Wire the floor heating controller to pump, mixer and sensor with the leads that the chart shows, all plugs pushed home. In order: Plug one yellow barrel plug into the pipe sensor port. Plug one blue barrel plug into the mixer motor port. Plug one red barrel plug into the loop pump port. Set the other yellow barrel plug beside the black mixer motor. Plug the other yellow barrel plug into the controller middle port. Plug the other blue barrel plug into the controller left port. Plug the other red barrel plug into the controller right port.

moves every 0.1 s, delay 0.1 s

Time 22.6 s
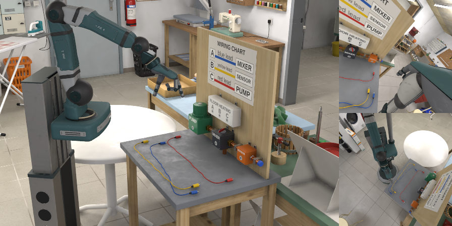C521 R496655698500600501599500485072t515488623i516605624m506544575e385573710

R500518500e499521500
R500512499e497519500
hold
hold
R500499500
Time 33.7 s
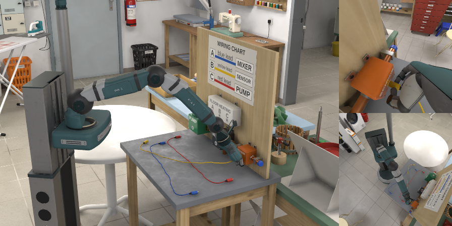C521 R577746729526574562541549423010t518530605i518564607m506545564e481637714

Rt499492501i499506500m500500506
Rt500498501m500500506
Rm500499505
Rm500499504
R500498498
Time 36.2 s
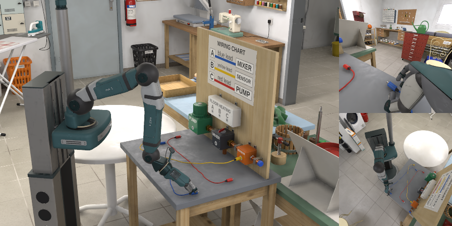C521 R520757680547582533558500419021t517522606i517573607m506543575e474628685

hold
hold
R503503497
R507507496
R508511497t500503500i500498500m500500498
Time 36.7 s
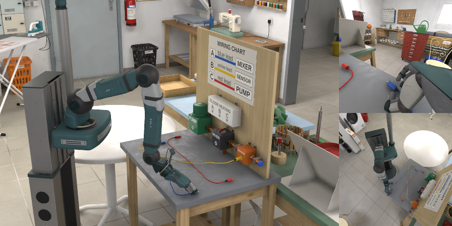C521 R521758679547582533558500418021t517522606i517573607m506543575e475629684

R507512498t500505500i500496500m500501500
R505510499i500496500
R503507500i500496500
R501504500i500496500
R501503500500500501500i501496501
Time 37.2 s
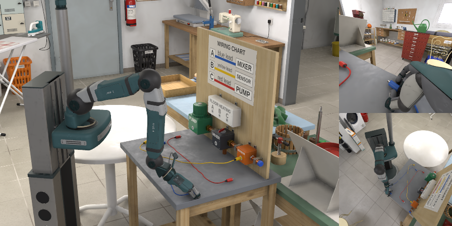C521 R524762679547582533558499419014t518527606i517567607m506544575e477633684

Rt500502501i501496501
Rt499503501i500496501
Rt500504500
Rt499501499i500498499
Rt500507497i501492497m500499497
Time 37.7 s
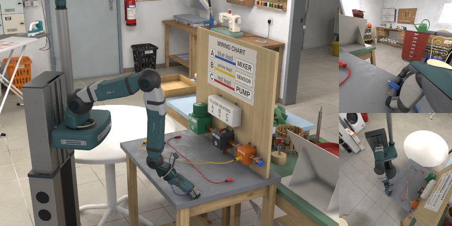C521 R524762679547582533558500419009t518530606i518563607m506544575e476633684

Rt500512495i502487494
Rt501515494i503486493m500500497
Rt501515494i503487494m500500497
Ri502487493m500500497
Ri497487492m500500497
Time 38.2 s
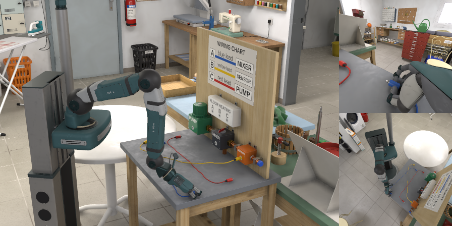C521 R524763679546582533558500419001t518535604i524558607m506544570e477633684

R500498501t502513494i497486491m500500497
R499494503
R501485510502499500500t503511495i503487493m500500497
R501478520504498501500t502507497i502490495m500500497
R503476535507498502500t501504499i501493497m500500497
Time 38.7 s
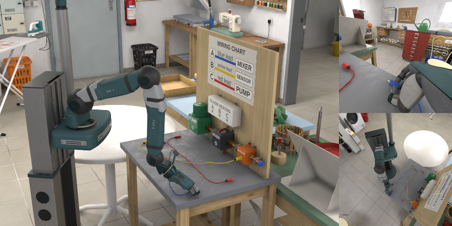C521 R524757683545582536559503419001t518535605i518559607m506544565e475627687

R503479549510497504500m500501498
R504484557512498506500
R505488560514499508500t502507497i502491495m500501499
R506492561514501509500t502509496i502490494
R507493561514502510500t502510495i503489493
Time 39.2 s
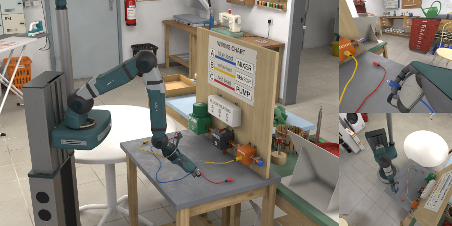C521 R526749712536576554559527424003t518534605i518559607m506545563e472617705

R507494561513503511500t502512494i503487492
R508495561511503511500t502513493i502486491
R509497561510503511500t502514493i501485491
R512497562509504512500
R516498560507504511500
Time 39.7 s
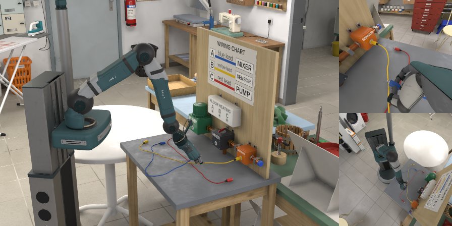C521 R531747744525570567545552428002t518535605i520558607m506545563e469615722

R519498558505503510500
R520499547503503508500
R520498536502502505500
R517499523
R514499513501501501500
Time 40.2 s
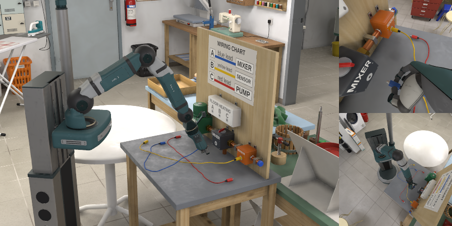C521 R540746765520569570535561429002t517535605i521558607m506545563e469620732

R508500506
R504500503t503510496i500488493
Rt503505498i499492495m500500499
Rt503504499i500493496
Ri501494496
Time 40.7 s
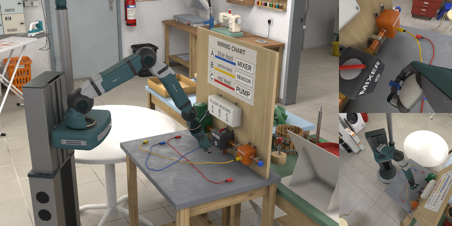C521 R543746768520569570534562429003t519534606i518558607m506545562e470622733

Rm500500501
hold
R500499500500499499500
R503499501499494495500
R506500502499490490500
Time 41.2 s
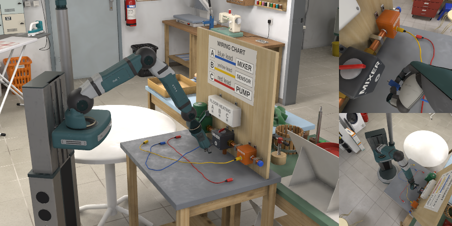C521 R544746768520568570539560430003t520534606i518558607m506545563e470622733

R507500503499492491500
R507500503499495494500
R508500504
R509500504500499499500
R508499504
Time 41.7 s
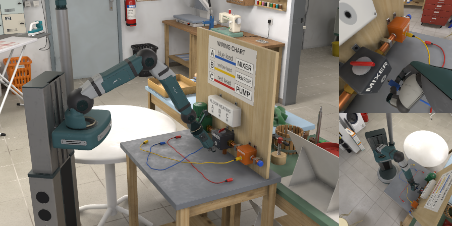C521 R548746770520568571550555433003t520534606i518558607m506545563e472624734

R507499504
R505500503
R504499503
R503499502t500506497i501493497
Rt500508497i501491496
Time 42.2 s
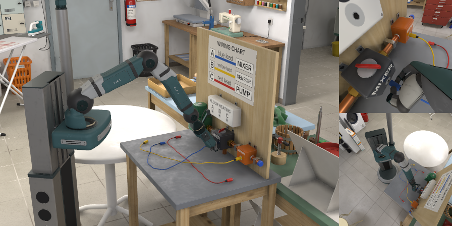C521 R550746771520568571550555434003t519534606i518558607m506545563e472626734

Rt501510496i502490495
R502499501t501511495i502488494
Rt502513493i503487492
Rt502514492i503486491
Rt502516492i503484490
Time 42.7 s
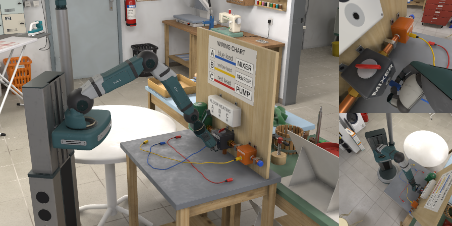C521 R550746771520567571550555434002t519535605i518558607m506545563e472626734

R503498502t502517491i504483489
R504498503
R506497505i503482488
R507497505
R508497505
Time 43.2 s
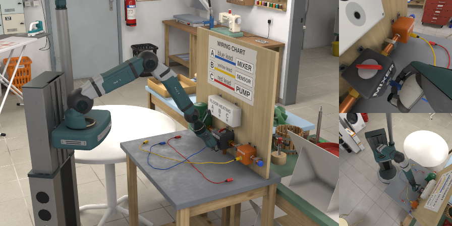C521 R550746772519568571550556434001t518535605i519559607m506545563e472626734

R509497506
Rt502517491i503482489
hold
R505497504
R503497502
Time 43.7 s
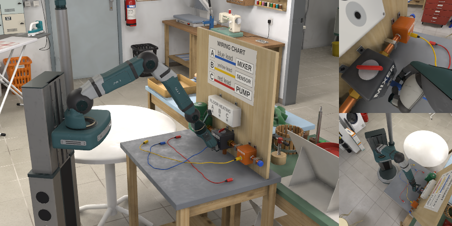C521 R551746772520567571550556433001t517536604i519559607m506545563e473627734

R501498501
R500498500
R500498500
hold
hold
R503498502500501501500
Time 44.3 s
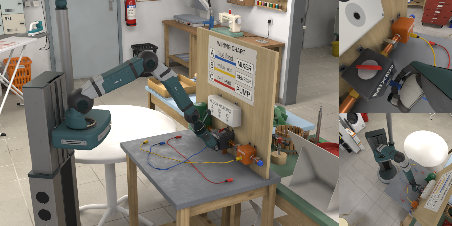C521 R551746771520567571550555434001t518536605i519559607m506545563e472626734

R504498503
R506497504498497500500
R507497505497493498500
R507498505501498495500
R507498506506505494500
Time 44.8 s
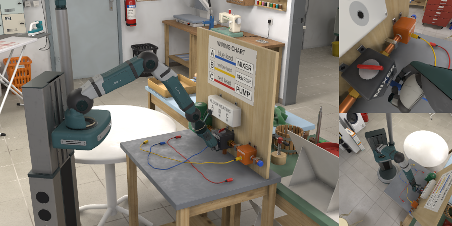C521 R551746771517569570552554434001t517536604i519559607m506545563e473627734

R507497506506509500500
R508496507503508507500
R508496507498501509500
R508496506494493506500
R508496506495491499500
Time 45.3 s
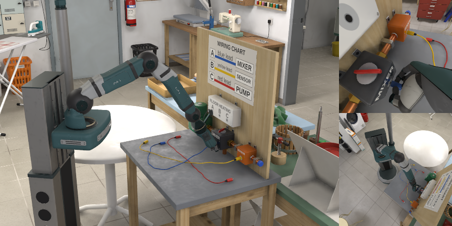C521 R551746772519568571542559431001t515536604i519559607m506545563e473627735

R508497506499493493500
R508497506501498493500
R508497506502501497500
R506497505501502499500
R503498503
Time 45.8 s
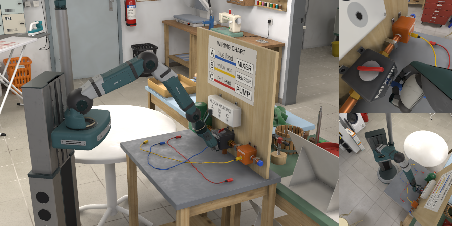C521 R551746772520568571548557433001t515536604i519559607m506545563e473627735

R502498501
R501498500
hold
hold
R498499500
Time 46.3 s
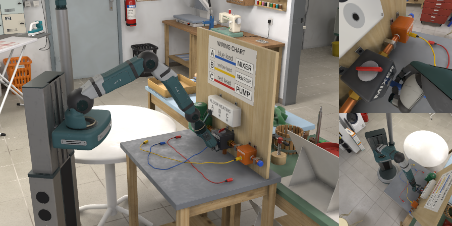C521 R551746772520567571548557433001t516536604i519559607m506545563e473626734

R495499497500500500500t503515492i503483490
R491499495t503514492
R487499493t502514492i503484490
R488499494t502512493i503486491
R491501496t501508496i502489494m500500499
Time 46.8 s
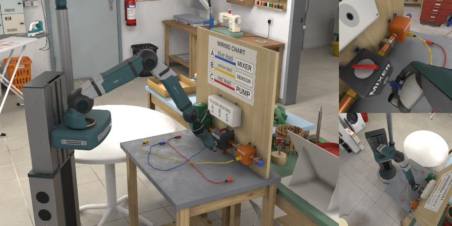C521 R548746770520567571548557433001t517536604i518559607m506545563e472624734

R495500498t500504498i501493496
hold
hold
hold
R501500501501504503500
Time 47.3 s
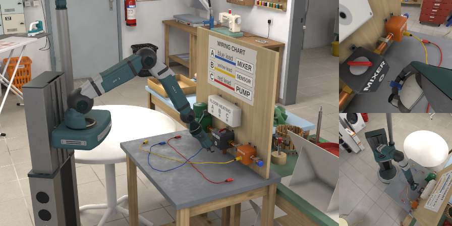C521 R545746769520567571548556433002t516535605i518559608m506545562e471623733

R502500502503507505500
R503500503502506504500
R504500503502504502500
R506500503501502501500
R508500503
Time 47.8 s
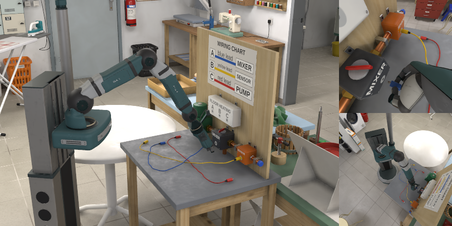C521 R547746770523566571539561431002t516535605i518559608m506545562e471624734

R508500504
R507500504
R506499503
R504499502
R503499502t501506497i502491495m500500501
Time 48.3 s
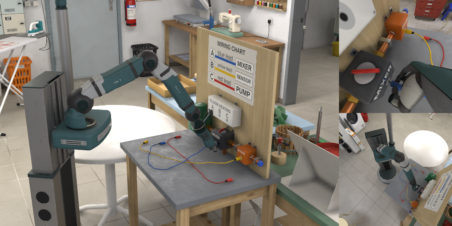C521 R550746772522566571538561431002t516535604i518559607m506545562e472626735

R503499502t501508497i502489494
Rt502509496i503488493
Rt502511495i503487492
Rt502512494i502485491
Rt502512494
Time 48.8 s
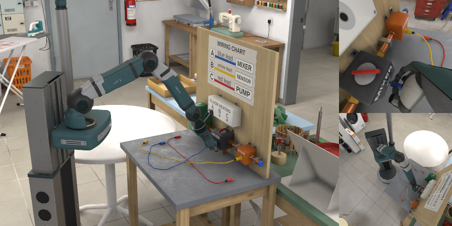C521 R550747772522567571538561431001t516536604i524559607m506545563e472627735

hold
hold
R503497503t504513493i501483490
R504497504t504515492i501482489
R506497505
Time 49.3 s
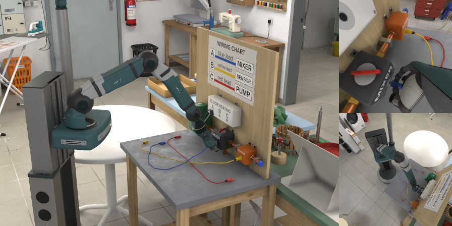C521 R551746772523566571538561431001t515537604i519559607m506545563e472627735

R507498505i504481488
R508498505
R509497506
R509497506
hold
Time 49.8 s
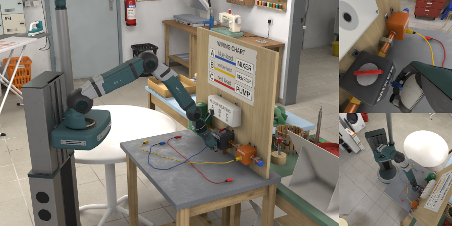C521 R551746773522566571537562431000t514537603i518559607m506545563e473627735

R506497504
R504498502
R502498501
R501499500
hold
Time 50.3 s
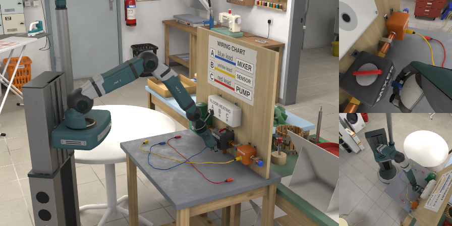C521 R551746772523566571538561431001t515537604i519559607m506545563e473627735

hold
R502499501499500502500t505515492i503482490
R502499501499501505500
R503499502498502507500t505514493i503484491
R504499502498501507500t504513493
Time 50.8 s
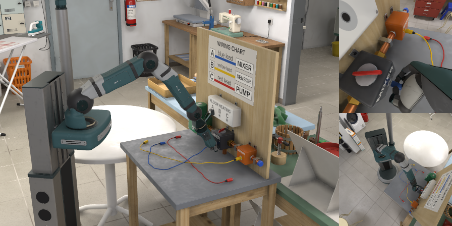C521 R551746772520568570534562430001t515536604i519559607m506545563e473627735

R505500503498501505500
R506500503i503485491
R506499504500500501500
R507499505
R508499505
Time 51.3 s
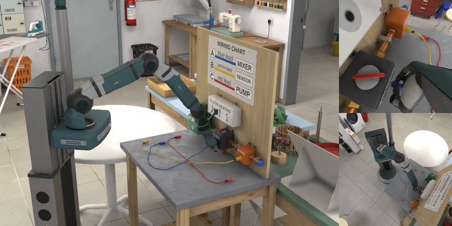C521 R551746772517571569529563428001t514536603i519559607m506545563e473629735

Rt506512495i502485492
hold
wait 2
R507498505
R507497505
hold
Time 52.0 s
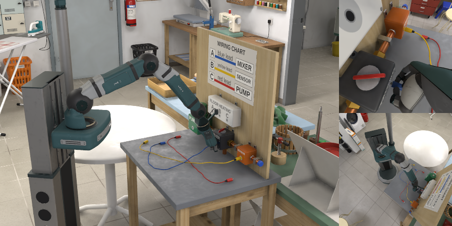C521 R551746772517571569529563428000t513537603i519559607m506545563e473629735

R507496506
R508496506
R509496506
R508497506
R507498505
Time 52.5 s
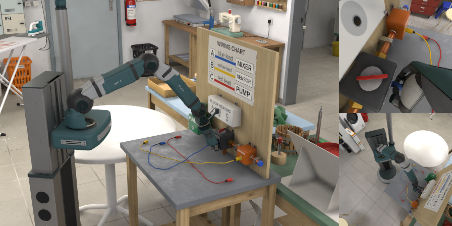C521 R552745773517571569528563428001t514536604i519559607m506545563e473629735

hold
hold
R505499504t505515493i503482489
R503499502i504482489
R501500501t505516492
R499500500
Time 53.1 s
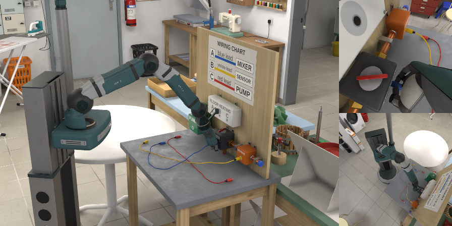C521 R552745773517570569529563428001t515536604i518559607m506545563e473629735

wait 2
Rt503512494i503486492
Rt501504498i501495498
Rt500499500i500501500
Rt500497501i500503500
Rt500495501i500504500
Rt500489501i499509499m500499505
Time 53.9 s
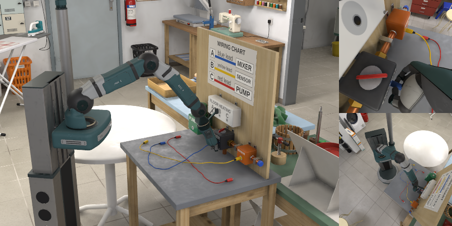C521 R552745773517571569529563428006t515533605i518563607m506545563e473628735

Rt501490501i499508500m500499506
Rt501494501i499505500m500500506
Rt501499501m500501505
Rm500501505
R500500500m500500504
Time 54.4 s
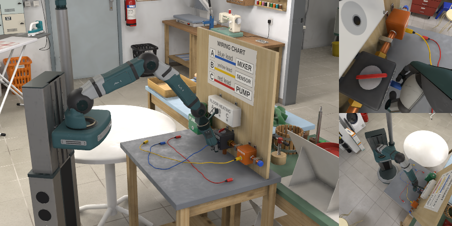C521 R552745773517571569529563428018t517524606i517570607m506545570e473628735

R499498498m500500505
R498495495500501500500m499500506
R495490489500502500500m499499505
R491486485t500497500i500502500m500499501
R482482487498496499500m500500498
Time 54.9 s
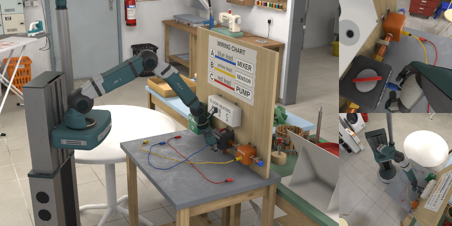C521 R550741768518570569528563428018t517524606i517571607m506544577e471623733

R473482494497489498500m500500498
R468486506495479495500
R466492518492471493500
R469497524491466492500
R473499526490465492500
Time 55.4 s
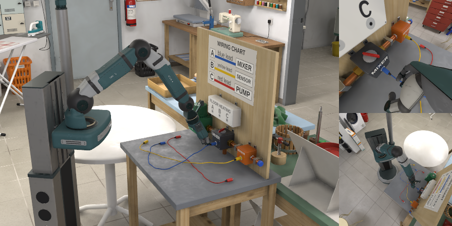C521 R533736772498577564562551440021t517521606i517572607m506544575e463612734

R477500527490465491500
R479501528490465490500
R481502528490465490500
R482502528490465489500
R483503528490466489500
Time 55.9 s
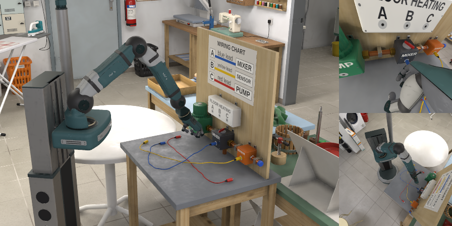C521 R522737785479589540595529485021t517521606i517572607m506544575e459611740

R485503528490466488500
R486504528489466488500
R486504528489466487500
R487504529490466486500
R488505530489467486500
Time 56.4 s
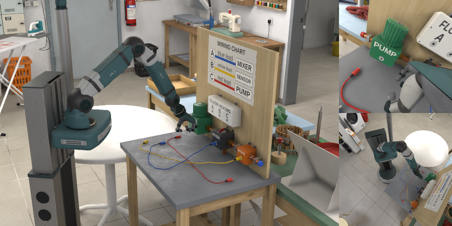C521 R515739798487599508591509541021t517521606i517572607m506544575e456613748

R488507530489467486500
R488508531489467485500
R489509532490468484500
R490511533490468484500
R490514535490468484500
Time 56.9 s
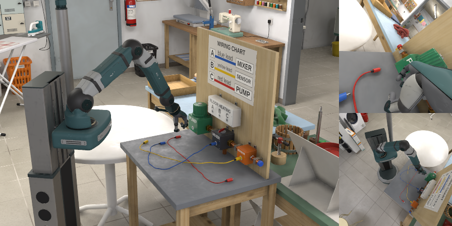C521 R511744814516598488552502585021t517521606i517572607m506544575e453619758

R491518536490470484500
R493521531492475486500
R495521523495481488500
R497519514497488492500
R498516508
